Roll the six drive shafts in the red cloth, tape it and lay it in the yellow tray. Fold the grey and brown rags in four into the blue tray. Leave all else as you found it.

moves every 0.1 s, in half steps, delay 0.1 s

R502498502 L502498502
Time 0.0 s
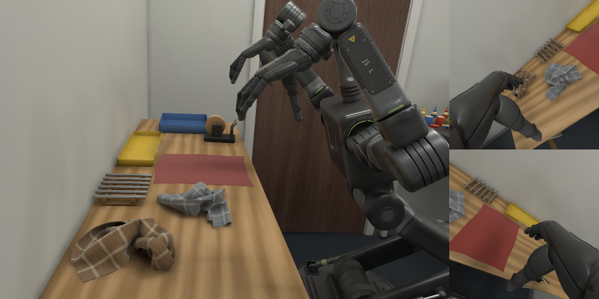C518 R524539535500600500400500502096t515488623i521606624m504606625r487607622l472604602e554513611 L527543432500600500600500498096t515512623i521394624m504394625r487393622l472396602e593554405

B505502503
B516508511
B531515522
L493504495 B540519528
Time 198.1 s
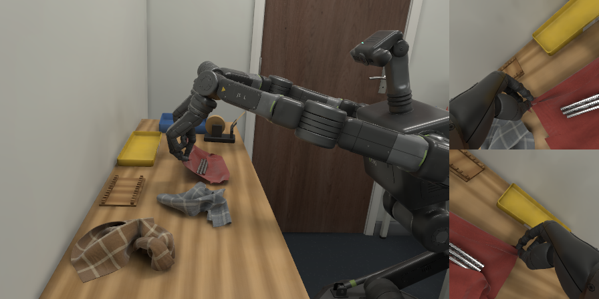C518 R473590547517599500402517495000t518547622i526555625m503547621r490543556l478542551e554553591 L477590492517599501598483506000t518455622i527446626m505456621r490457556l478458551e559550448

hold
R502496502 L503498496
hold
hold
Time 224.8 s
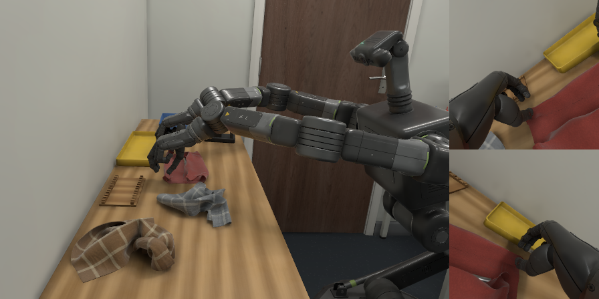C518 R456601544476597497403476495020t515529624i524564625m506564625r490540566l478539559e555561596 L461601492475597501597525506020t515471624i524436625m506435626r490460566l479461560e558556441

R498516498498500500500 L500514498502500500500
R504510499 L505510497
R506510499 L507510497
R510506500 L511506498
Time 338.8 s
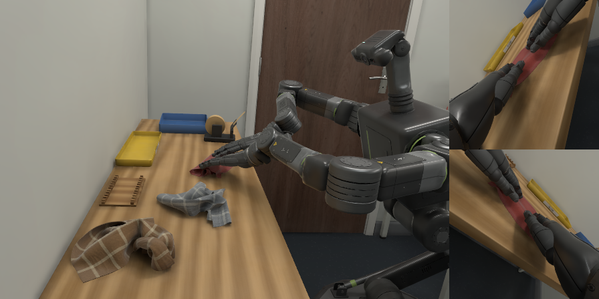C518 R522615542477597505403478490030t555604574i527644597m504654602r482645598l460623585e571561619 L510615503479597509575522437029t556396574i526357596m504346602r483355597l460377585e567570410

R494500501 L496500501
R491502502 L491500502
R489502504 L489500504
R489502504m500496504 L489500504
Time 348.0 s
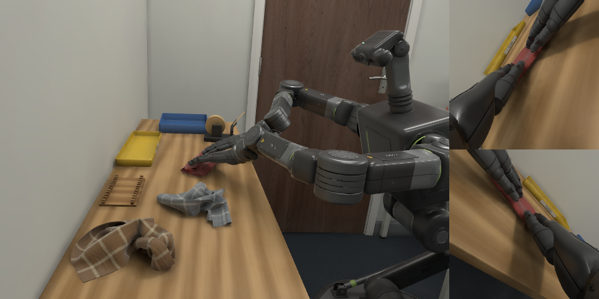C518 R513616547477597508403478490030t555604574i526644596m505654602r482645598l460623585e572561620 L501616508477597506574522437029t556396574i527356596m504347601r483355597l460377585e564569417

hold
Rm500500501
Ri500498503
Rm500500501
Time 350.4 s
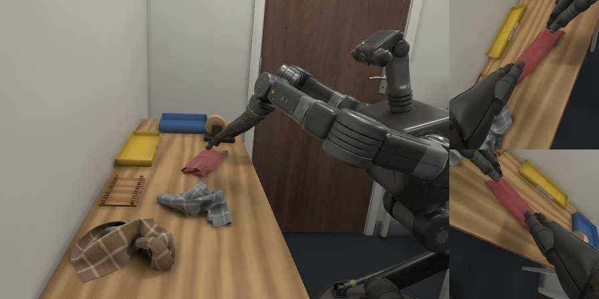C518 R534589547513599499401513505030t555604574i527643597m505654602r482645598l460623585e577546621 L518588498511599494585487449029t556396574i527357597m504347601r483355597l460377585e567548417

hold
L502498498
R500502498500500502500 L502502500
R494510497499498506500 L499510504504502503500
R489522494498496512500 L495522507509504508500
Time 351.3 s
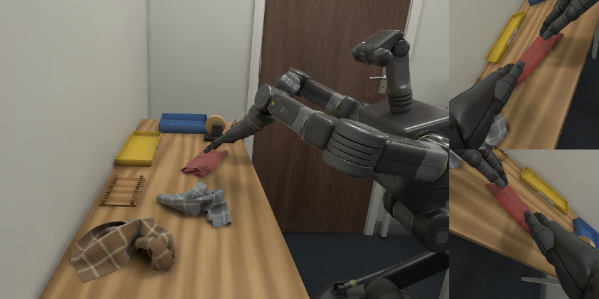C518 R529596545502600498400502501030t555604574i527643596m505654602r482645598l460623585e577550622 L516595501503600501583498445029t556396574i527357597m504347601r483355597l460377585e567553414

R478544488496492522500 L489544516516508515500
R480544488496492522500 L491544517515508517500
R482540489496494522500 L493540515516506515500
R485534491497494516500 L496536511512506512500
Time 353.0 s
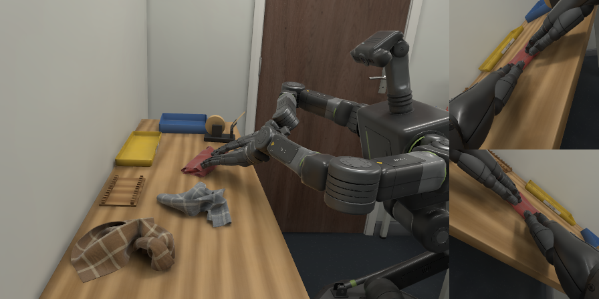C518 R521614541479598493403479493030t555604574i527643596m505654602r482645598l460623585e575562623 L512614507487598518577521439029t556396574i527357597m504347601r483355597l460377585e567570410

R513498496 L513498496
R513498494 L513498494
R513498494e497492495 L513498494
R513498494 L513498494
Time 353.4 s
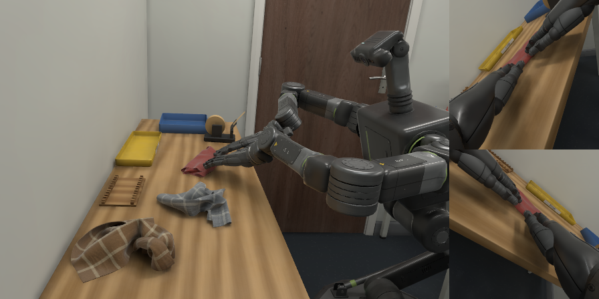C518 R524614541479598493403479493030t555604574i527643596m505654602r482645598l460623585e575563623 L514614506487598518577521439029t556396574i527357597m504347601r483355597l460377585e568570409

R513498496 L513500494
R513500496 L513500496
R513500496 L511500496
R511498496 L511496496
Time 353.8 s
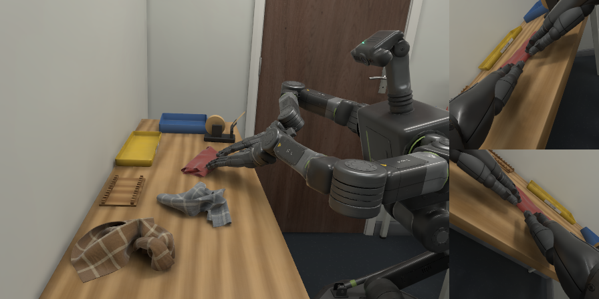C518 R526615540479598493403479493030t555604574i527643596m505654602r482645598l460623585e574562623 L517614505487598518577521439029t556396574i527357597m504347601r483355597l460377585e569570407

R509494496 L511494496
R507486497 L507488497
R504482499 L502482498
R502482498 L502480500
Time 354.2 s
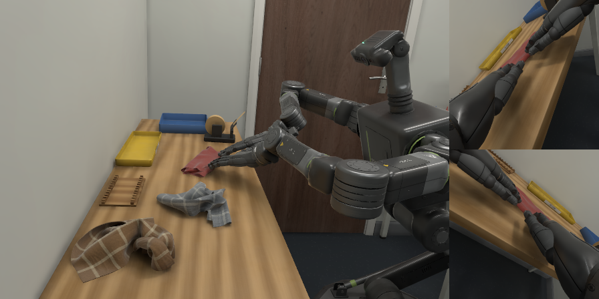C518 R527613539479598493403479493030t555604574i527643596m505654602r482645598l460623585e574561622 L518613505487598518577521439029t556396574i527357597m504347601r483355597l460377585e570570406

R502486498 L502484500
R502490498
hold
hold
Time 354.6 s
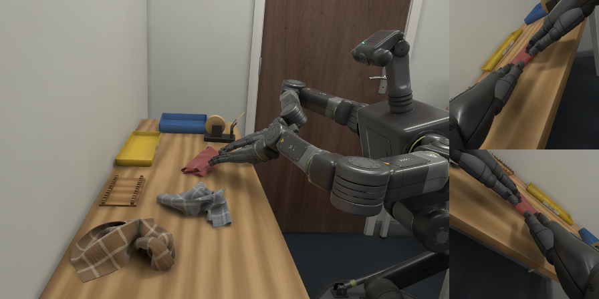C518 R528611539479598493403479493030t555604574i527643596m505654602r482645598l460623585e574560623 L518611505487598518577521439029t556396574i527357597m504347601r483355597l460377585e569569407

hold
R495498503504500501500 L496498499498500502500
R491500506506500501500 L490498500495500505500
R486500510510500502500 L480500500492500509500
R481502513514500501500 L475502502490500508500
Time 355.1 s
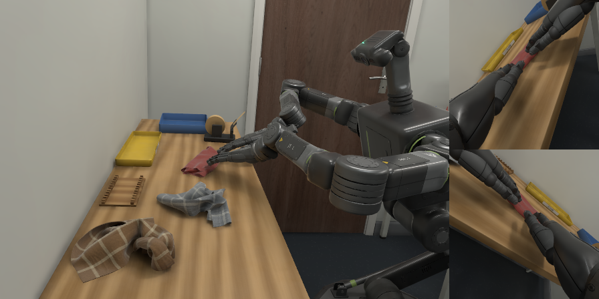C518 R526611540479598496403479492030t555604574i527643596m505654602r482645598l460623585e574560622 L516611505485598515576521439029t556396574i527357597m504347601r483355597l460377585e569568407

R477502514516500501500 L473504503488500510500
R479504514516500501500 L473504503488500510500e488490522
R486506512512500502500 L479506502493500507500
R491508506506500501500 L488506500495500505500
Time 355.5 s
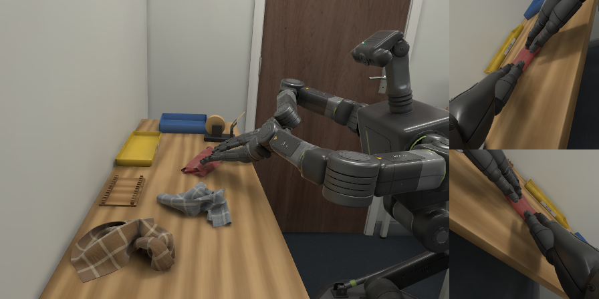C518 R521613544478597507403479490030t555604574i527643596m505654602r482645598l460623585e572559621 L510613505479597507575521437029t556396574i527357597m504347601r483355597l460377585e567567411

R498510502 L496510499
R500510500502500500500 L500512500
R502510498 L502510498
R502506498 L502506498
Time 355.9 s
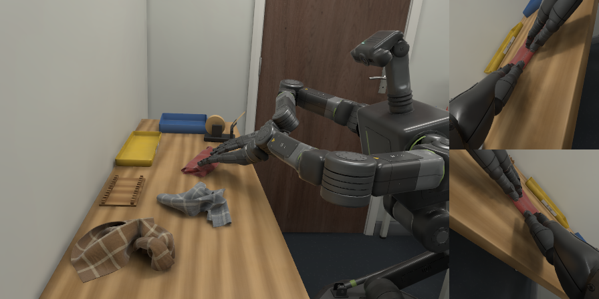C518 R520615545478597509403479489030t555604574i527643596m505654602r482645598l460623585e572560620 L508615505477597506574521437029t556396574i527357597m504347601r483355597l460377585e566568413

Rm500499500
Ri500500501 Lm500500501
Rm500499500
hold
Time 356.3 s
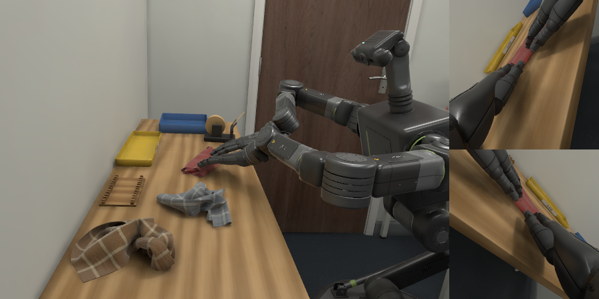C518 R520616545478597509403478489030t555604574i527644596m505654601r482645598l460623585e572560620 L509616505477597506574521437030t556396574i527356596m504346601r483355597l460377585e566569413

hold
Rm500499501 Lm500502502
Ri500498502m499499502 L502500498
hold
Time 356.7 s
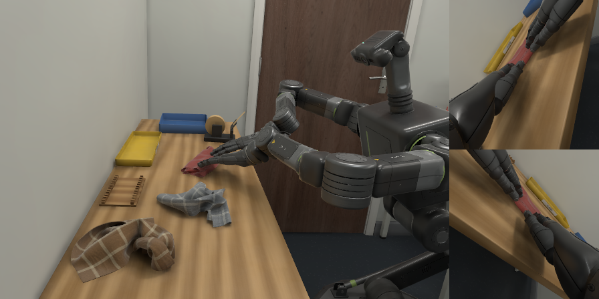C518 R520616545477597509403478489030t555604574i527644596m505654600r482645598l460623585e572560620 L509616505477597506574522437030t556396574i527356596m504346601r483355597l460377585e566569413

Rm500498502
Rm500498502 Li500501501
Rm500498502 Lm501502503
Ri499498502
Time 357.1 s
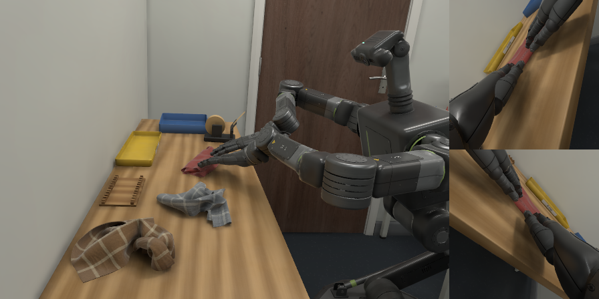C518 R520616545477597509403478489030t555604574i527644596m504654601r482645598l460623585e572560620 L509616505477597506574522437030t556396574i527356596m504346601r483355597l460377585e566569412

Lm500503503
Lm500503503
Rm500498502
Li500501501
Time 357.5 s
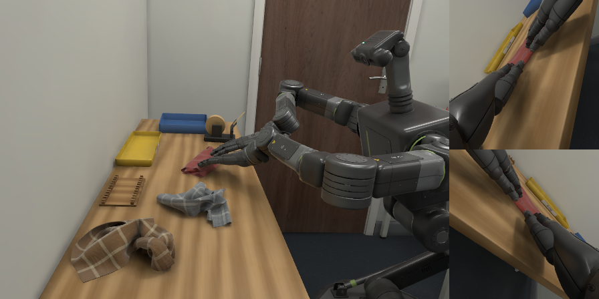C518 R520616545477597509403478489030t555604574i526643597m504654601r482645598l460623585e572560620 L509616505477597506574522437029t556396574i527357596m504346601r483355597l460377585e566569412

R500500500i500499502 L500500500
R498500502 L498500500m500503503
R493500503m500499502 L494500501
R491500502i501498502 L491500502i500500501
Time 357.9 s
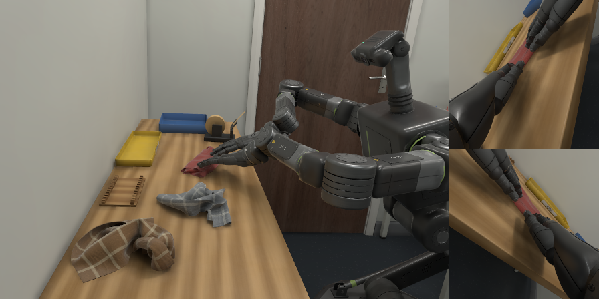C518 R520616545477597509403478489030t555604574i526644597m504653602r482645598l460623585e572560620 L508616505477597506574522437029t556396574i527357597m505347602r483355597l460377585e566569413

R489500504 L489500504
R487500504m501498503 L487502504
R487500504 L487500504
R487500504 L489500504m500503503
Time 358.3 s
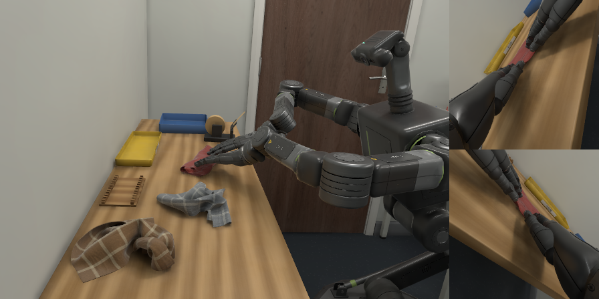C518 R517615546477597509403478489030t555604574i527643597m505654602r482645598l460623585e572561620 L506616506477597506574522437030t556396574i527356597m504346601r483355597l460377585e565569414

R489500504 L489500504
R489502504m500498502 L489500504
R489502504m500498501 L487500502i501500500m500503504
R487500504m500498501 L487500502
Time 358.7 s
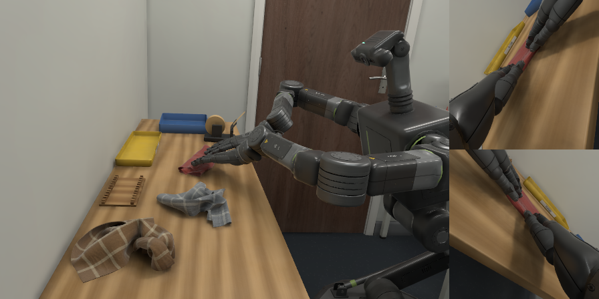C518 R515615546477597509403478489030t555604574i527643597m505653602r482645598l460623585e572561620 L503615507477597506574522437029t556396574i527356597m504346601r483355597l460377585e564569416

R487502504i500499501m500498501 L489502504
R487502504m500498501 L489502504i500500499m500504504
R489502504m500498500 L489500504
R489502504 L487500504i500501501
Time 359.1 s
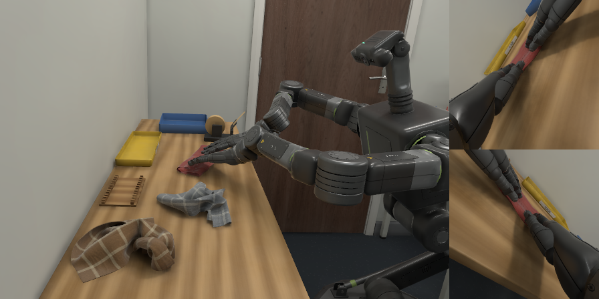C518 R512615547476597509403477489029t555604574i527643597m505652604r482645598l460623585e572561620 L500616508477597507574522437030t556396574i527356596m504346601r483355597l460377585e564569417

R489502504m499500497 L487500504m501504504
R489502504i500500501m499500497 L489500504
R489500504m499500499e497494495 L489500504
R487500504m499500500e497494495 L489502504i499501501e496492513
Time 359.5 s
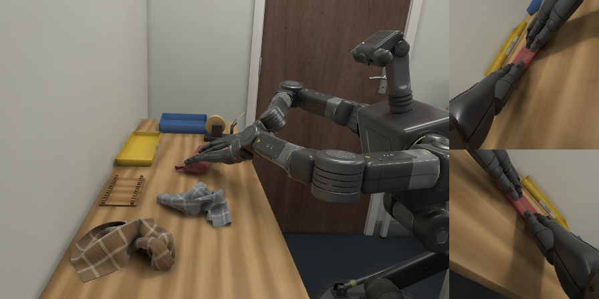C518 R509616548477597509403478489030t555604574i527645596m504653599r482645598l460623585e572561620 L498615509477597507574522437029t556396574i527356596m504347602r483355597l460377585e563569419

R489500502m500502499 L489500502m501503504
R494500501i500497502m500501501 L494500501
R496500501 L496502501m501502503
Rm500498503 Li500502501
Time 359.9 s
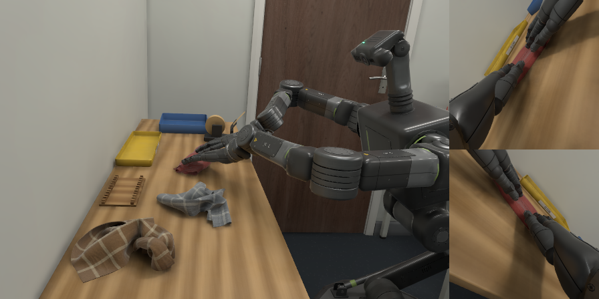C518 R507616549477597509403478489031t555604574i527645595m504655599r482645598l460623585e572560620 L495615509477597506574522437029t556396574i526356596m504347603r483355597l460377585e562568421

Ri500497503 Li500502502
hold
Ri500497504 Lm500502502
Rm501499502
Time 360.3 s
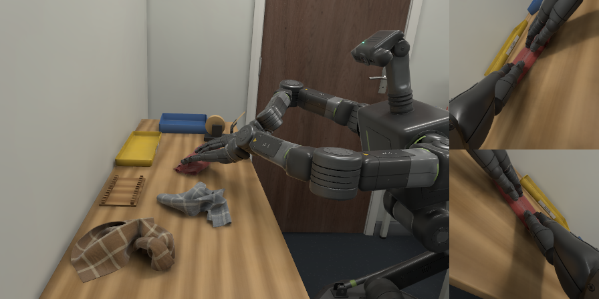C518 R507616549477597509403478489030t555604574i527644595m504654601r482645598l460623585e572560620 L495616509477597507574522437029t556396574i526356596m505347603r483355597l460377585e562568421

Ri500497504
Li500502503m500501502
Ri500496504
R502498498 L502498498
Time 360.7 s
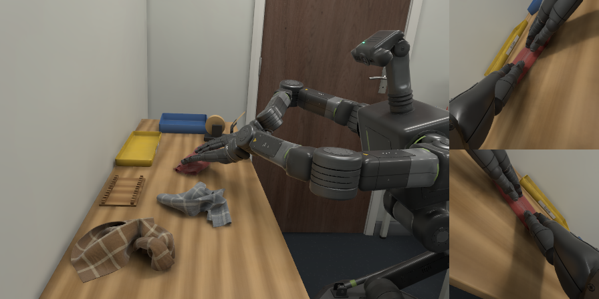C518 R507616549477597509403478489030t555604574i527644596m504654601r482645598l460623585e572560620 L495616509477597507574522437029t556396574i526356596m505347602r483355597l460377585e562569421

R502494498i500496504 L502494500m500502502
R502488498i500497504 L502488500m500501501
R502478500 L502480500i500502502m499501500
R505468505500500500500 L498470500500502498500m499502500
